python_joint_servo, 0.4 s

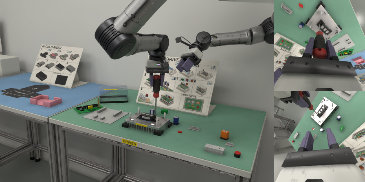R joints 36 32 -68 95 -99 50 -34, 428 -24 1107, -6 72 -69, 96 -14 -23, 42. L joints 31 35 -67 105 42 -87 35, 389 149 1063, 0 0 -100, 44 90 0, 33. Torso joints 690. Base. Camera -542 782 1349, 83 -48 -28, -49 -87 1
right.servo_j([0.630, 0.554, -1.192, 1.663, -1.736, 0.871, -0.598])
right.gripper.move(0.042)
left.servo_j([0.538, 0.607, -1.166, 1.838, 0.726, -1.512, 0.616])
left.gripper.move(0.033)
torso.move(0.690)
base.move(0.000, 0.000, 0.000)

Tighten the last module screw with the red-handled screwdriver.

right.servo_j([0.631, 0.555, -1.192, 1.663, -1.735, 0.872, -0.599])
left.servo_j([0.701, 0.646, -1.395, 1.832, 0.814, -1.391, -0.224])
left.gripper.move(0.020)
